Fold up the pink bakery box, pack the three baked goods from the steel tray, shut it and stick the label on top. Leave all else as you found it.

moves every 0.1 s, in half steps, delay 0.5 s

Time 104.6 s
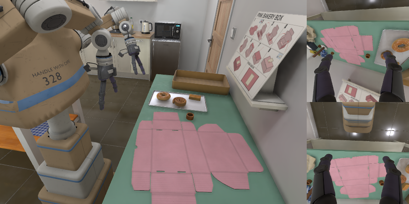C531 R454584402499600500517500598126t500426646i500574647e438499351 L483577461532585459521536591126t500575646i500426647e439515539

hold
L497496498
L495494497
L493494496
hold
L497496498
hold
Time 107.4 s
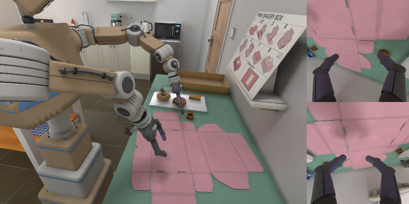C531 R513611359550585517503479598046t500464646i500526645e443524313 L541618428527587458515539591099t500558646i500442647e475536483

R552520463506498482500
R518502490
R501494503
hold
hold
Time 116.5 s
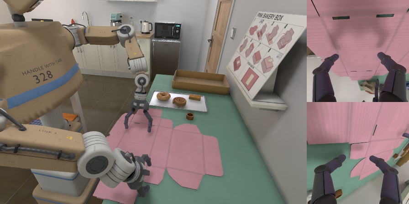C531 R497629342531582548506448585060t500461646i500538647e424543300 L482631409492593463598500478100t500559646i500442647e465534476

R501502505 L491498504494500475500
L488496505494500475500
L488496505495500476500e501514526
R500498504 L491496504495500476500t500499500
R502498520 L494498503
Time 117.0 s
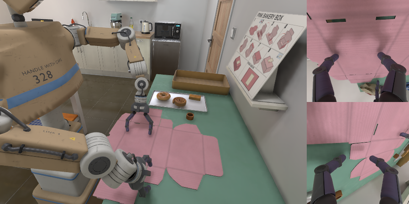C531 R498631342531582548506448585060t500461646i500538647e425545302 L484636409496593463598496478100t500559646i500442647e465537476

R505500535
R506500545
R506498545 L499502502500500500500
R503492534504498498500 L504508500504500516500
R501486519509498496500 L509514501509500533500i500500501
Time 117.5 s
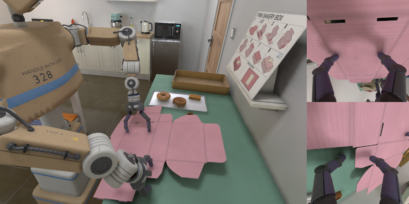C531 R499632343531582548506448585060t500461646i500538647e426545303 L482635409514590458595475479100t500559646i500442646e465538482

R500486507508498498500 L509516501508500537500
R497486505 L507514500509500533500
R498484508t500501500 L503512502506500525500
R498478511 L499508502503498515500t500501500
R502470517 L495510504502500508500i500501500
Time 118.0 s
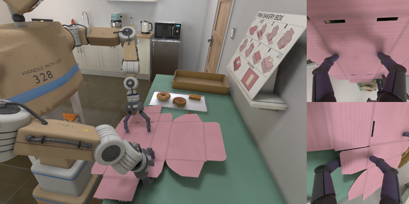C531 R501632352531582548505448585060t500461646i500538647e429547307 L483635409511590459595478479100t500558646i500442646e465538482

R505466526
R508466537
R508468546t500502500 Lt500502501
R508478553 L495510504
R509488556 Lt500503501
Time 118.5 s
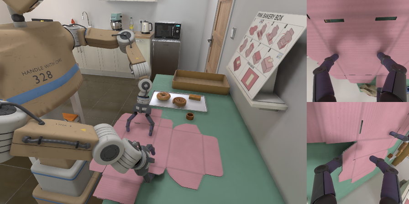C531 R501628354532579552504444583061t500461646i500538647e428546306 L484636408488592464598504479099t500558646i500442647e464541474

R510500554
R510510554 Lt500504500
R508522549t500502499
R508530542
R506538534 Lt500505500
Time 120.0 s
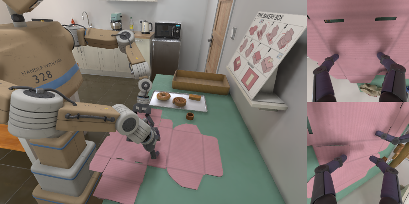C531 R506629379532580551504445583058t500463646i500538647e436549323 L484636408489592463598503478098t500557646i500443647e464541474

R489498452 L494482503500500493500t500506499
R491490476 L494478503t500501500
Lt500497501
Lt500496501
hold
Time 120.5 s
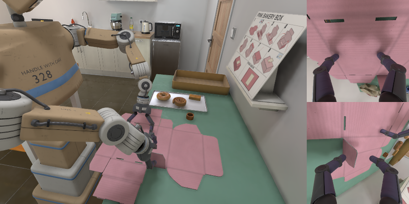C531 R502623360532579552504445583060t500461646i500538647e430543309 L484636408489592464598503478099t500558646i500443647e464541473

L497498501t500498500
hold
hold
L495498501
hold
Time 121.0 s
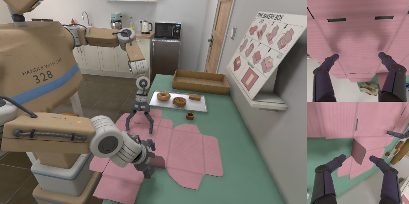C531 R501622353532579552504444583060t500461647i500538647e427542304 L484634409492593463598500478101t500561646i500443647e465539476

hold
hold
R454494515506510506500 L507496488496494500500t500489500i500511500
R411490529510520511500e461496444 L513496473493490500500
R387486534512524514500 L513496466493488500500t500491500i500511500
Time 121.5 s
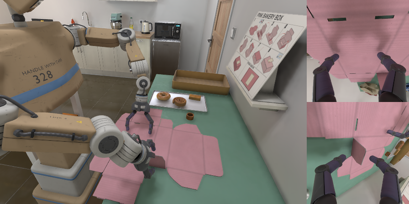C531 R501622353532580552504445583060t500461647i500538647e427542304 L484634408492593463598500478099t500558646i500443647e465539476

R389486535512524514500 L513496466493488500500t500495500i500511500
R394486535512522514500 L517498468491488499500t500496500i500511500
R393488537514522515500 L518500469491488499500t500495500i500504500
R393490539512524514500e463510472 L517498468491488499500t500493500i500505500
R401494546512524512500e477512484 L517496468493490500500t500496500i500501500
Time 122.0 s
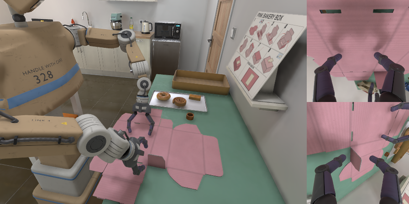C531 R490621357533579552514441580060t500461647i500538647e423541298 L485634405493592460598500483081t500549646i500452647e465540475

R413506565510522506500e501524503 L515496470493488500500t500494499i500516497
R426520582507522500500 L514498471493488500500t500496500i500502500
R437526591506524497500 L507504483t500488498i500515497
R439528592506524497500 L501510494497498498500t500499500i500494501
R446534580505522496500 L499514502
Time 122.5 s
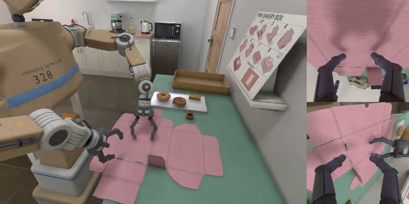C531 R463619366535577553538436567060t500461647i500538647e410543287 L490634395497589454600500493062t500540646i500462647e464544470

R455544569503520495500 L498520503
R479556539502516497500e476592532 L496518502500500500500
R507560509e471558511 L495518501
R539538488499504497500 L496518502
R552512486 Li500497502
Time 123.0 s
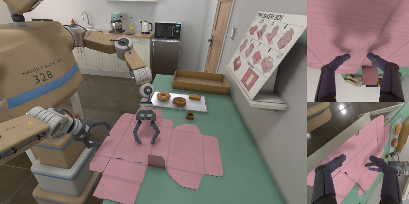C531 R446625387546573550550432553060t500461647i500538647e416556294 L493636390500587450600500499046t500533645i500470646e462548465

R538500490500500500500 Li500496502
Lt500501501
Rt500502499 Li500496502
R503496499 Li500496503
R503494499 Li500495503
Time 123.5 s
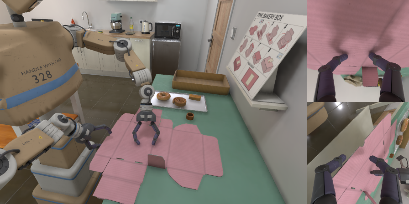C531 R446637393552572546554431548060t500461647i500538647e413574302 L493637390500586449600500499053t500536645i500466645e462550465

R501484498498498499500t500502500
R502470497498496499500t500503500 Lt500502501
R506454497500492500500 Li500494503
R512444495500492500500
R522440494498492499500t500503500
R535440492498490499500e532426498 Lt500503501i500493503
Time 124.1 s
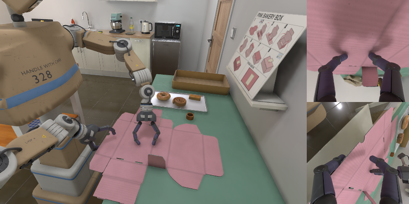C531 R449637393552572546554431547061t500460646i500538647e415572302 L493637390500586449600500499053t500535646i500466646e462550464

R546448490499490502500t500504500
R556458487499490502500
R561474487498490499500 Li500492502
R564486486498490499500t500506499 Lt500504500
R561498487498492499500t500506499 Li500491502
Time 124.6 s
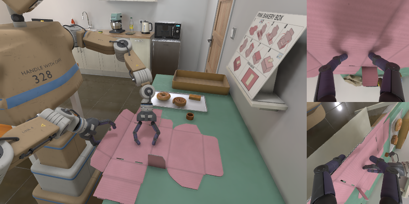C531 R452626392550571549551430550061t500460646i500538647e419563300 L494637390499586449600500499052t500535646i500466646e462550464

R555508489498492499500t500507499
R543514490499494497500 Li500490502
R532516493499496497500t500504500
hold
R500498500t500500501 Li500489503
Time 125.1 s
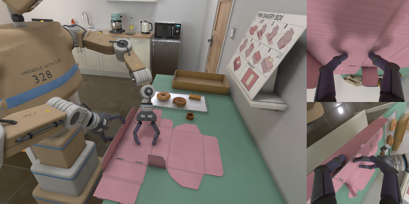C531 R465618389545572553547431554062t500459646i500538647e422552299 L494637390499586449600500499052t500535646i500466646e462550464

R478484506499504497500t500499501e499490495 Lt500504501
R453476509499508497500t500498501e497488494
R432482513501508498500t500497500e494496494 Lt500505501i500488503
R425498514500510500500t500496500e496514500 Li500488502
R426518515500510500500e495532504
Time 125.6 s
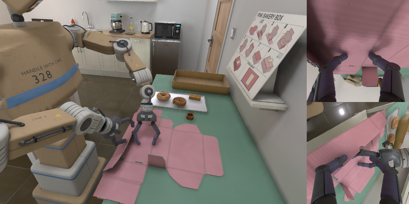C531 R474621387542572555545431556056t500466645i500538647e423553300 L494637390499586449600500499053t500535646i500466646e462550464

R436530506500508500500t500498500
R452526474500498500500 Lt500505500i500487502
R472514437497490501500
R480508416497484501500 Li500487502
R482508413499482502500
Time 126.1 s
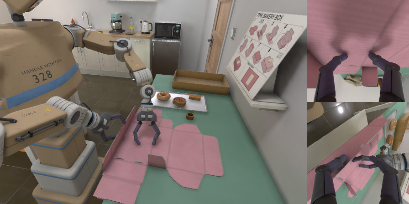C531 R462618390546572552548431553058t500463646i500538647e422552299 L494637390499586449600500499053t500536646i500466646e462550464

R482508415498482503500 Li500487502
R489504419496484502500e441466458
R522486439 Lt500502500i500486502
R558470464 Lt500501501
R568466491
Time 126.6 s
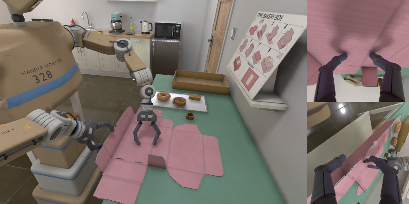C531 R451624380545573552547432556060t500461646i500538647e410556290 L494637390499586449600501499056t500538646i500465646e462550464

R556470512 Lt500500501
R542474527t500502500 Li500486502
R537478540
R529482549t500503500
R517488554t500503500 Lt500501500
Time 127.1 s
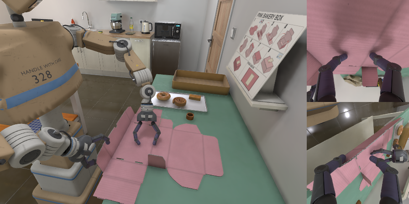C531 R454623362538574555542433561060t500461646i500538647e399549281 L494637390499586449600500499056t500538646i500465646e462550464

R508494558t500503500e544498535
R498502559t500503500 Li500487503
R487508557
R477514556
R468520546
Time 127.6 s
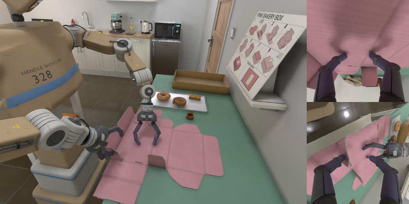C531 R465617369538575555542433562062t500460646i500538647e410546287 L494637390500586449600500499056t500537646i500464646e462549464

R463524539 Lt500500501
R472516523 Lt500499500
R494502503t500500499 Li500486502
R523484476
R544470452t500499500
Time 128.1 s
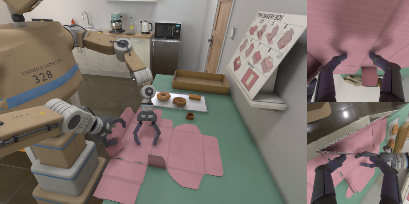C531 R465619384538575555542433562059t500462646i500538647e419549295 L494637390499586449600500499056t500537646i500464647e462550464

R536470431t500498500
R514480420e456474453
R488494421t500499500e447484452
R475502432e445492456
R478504459
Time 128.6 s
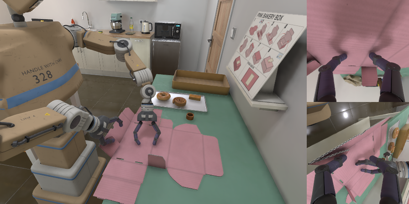C531 R462621387538574555542433562058t500464645i500538647e420551297 L494637390499586449600501499056t500537646i500464647e462550464

R490502485
Lt500499500
hold
hold
hold
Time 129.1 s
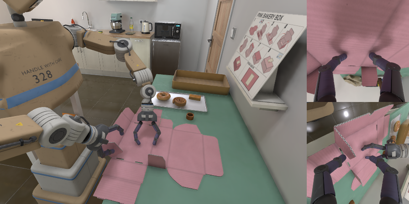C531 R464617368538574555542433561060t500462646i500538647e408546286 L494637390499586449600501499056t500537646i500464647e462549464

R499498502
hold
R500498500 Lt500498500
hold
R499498502
hold
R507486500498484496500t500488501i500512500 L491508504t500501500i500484501
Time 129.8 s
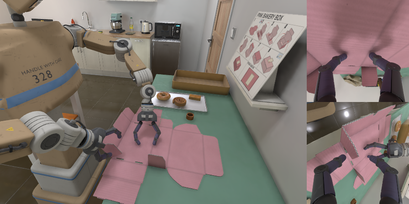C531 R463618366538574555542433561060t500462646i500538647e406546284 L494637390499586449600501499056t500537646i500464647e462549464

R519466495490458489500t500480501i500520500 L492488509503498499500i500483501
R530456497484442484500t500483500 L501472526501488505500t500502500i500483501
R536460505477436480500 L519462551498474515500i500496500
R540476514475438476500 L531464574498462527500i500509499
R544492524473440475500e567462560 L533464582498460531500i500512499
R543502525471442474500 L533466582498460531500i500509499
R539508528471442471500 L535470583499458530500
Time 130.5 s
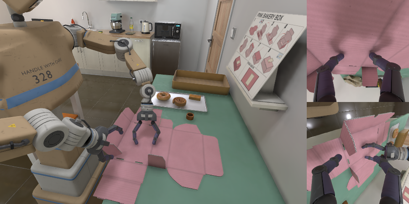C531 R466614365531575558526434571089t500447647i500552647e408544285 L494636391499587450600502500068t500537646i500452648e462549465

R528514531474442473500 L537478580497454528500i500502500
R517520533477440472500 L538486578495446527500
R509524536478438473500 L540496582494440526500i500501500
R502530540480438474500 L541500580495438525500
R497536540482438475500 L541502577496438523500
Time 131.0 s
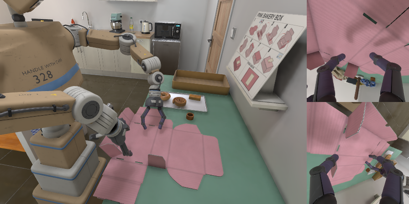C531 R477611369516584552469454583099t500442646i500558647e422534298 L503627410496585448591525533061t500538646i500460647e465545479

R492540537484440476500 L537506568496442523500
R492546530484448479500e522508557 L528518551497456517500
R491548523490466485500e517516542 L513532526498480508500
R491550516495476488500 L502532508
R490556513495480488500
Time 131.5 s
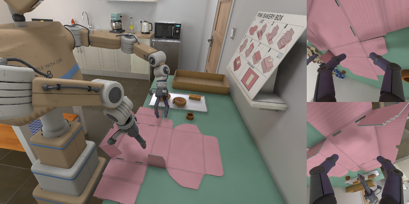C531 R481618378510590543421481558099t500442646i500558647e433531314 L514625430503583444555546570060t500538646i500462647e464547493

R490546508495484485500
R490524506495492481500 L494496499
R490504501495500476500
R488498500496502475500e495506481
R488496500496500475500e495512481
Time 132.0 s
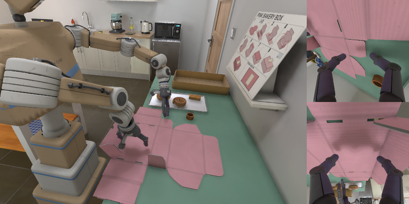C531 R480631385508592537403498526099t500442646i500558647e438534326 L520632439509582443530552580060t500538646i500462647e463552495

R491496499495500476500e496510484
R491498499497502482500i500502500e498508492 L494498490e504496489
R494500499e499506497 L490500473
Re500506500 L488500458
L485502454
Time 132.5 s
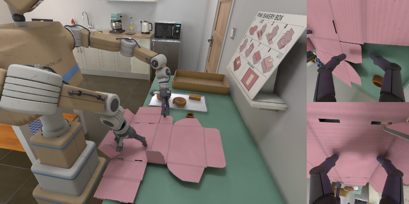C531 R478635386524591534404518521099t500442646i500557646e437537325 L520631439509582444531552580060t500538646i500462647e463552495

R501506498499500509500 L488494461497500501500
R506510497504500525500i500502501 L491488476492502502500
R509514496507500536500 L493486489492502502500
R508514495508502537500i500502501 L494488494
R505512496505502531500 L494486494
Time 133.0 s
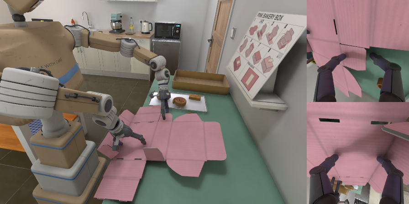C531 R478635386532589532406527520099t500442646i500557646e437538323 L519632433509582444531552580060t500538646i500462647e463552493

R502510497504502521500i500502500 L494482494
R498508499503500511500t500499500i500501500 L493474489
Ri500499499 L492466479
R495510497 L491464467
Ri500499500 L490466457
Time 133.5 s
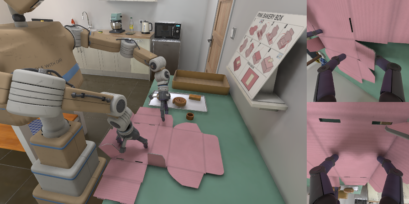C531 R479637386509593537402501521100t500442646i500558647e438540327 L518630428507580440531555578060t500539646i500462647e463552491

Rt500498501 L489472452
L486482448
L486494445
L484506444
Rt500497501 L486518448498500499500t500498500
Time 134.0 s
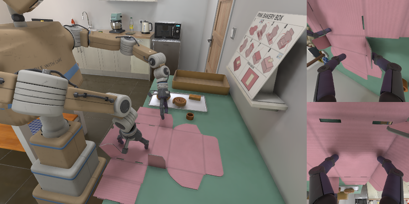C531 R480637386505592538402497521099t500442646i500558646e438541329 L516624423507580440531555578061t500540646i500462647e464549491

L488528453t500498499
Rt500496500 L491532464
L491538472t500498500
L494532483t500499500
L495516492
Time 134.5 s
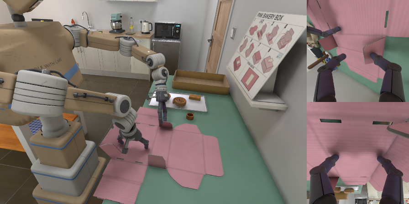C531 R480637386506592538402497521099t500443646i500558647e438541329 L513622410507580440531555578061t500540646i500462647e464549483

Rt500496500 L498490508
L502462524t500503501
Rt500496500 L510444550t500503501
L512450570t500503501
L513476580t500501500
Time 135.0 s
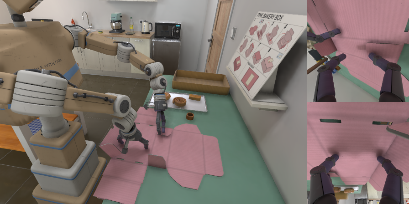C531 R480637386506592538402497521099t500442646i500558647e438541329 L512630402508580440531555577057t500535645i500462647e463554474

Rt500495499 L513504584
R494502499500500504500 L512512574
R494486499498500499500 L510504562
R494478499499502495500t500496500 L504492537
R492480498t500501501 L497490517
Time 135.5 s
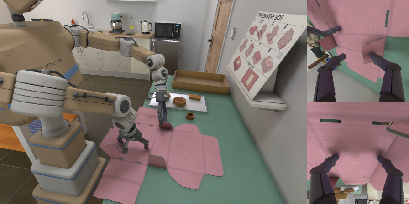C531 R480637386506592538402497521099t500442646i500558647e438541329 L514621413508579440531555577060t500539646i500462647e464549484

Rt500503501
R496496500t500504500
hold
hold
hold
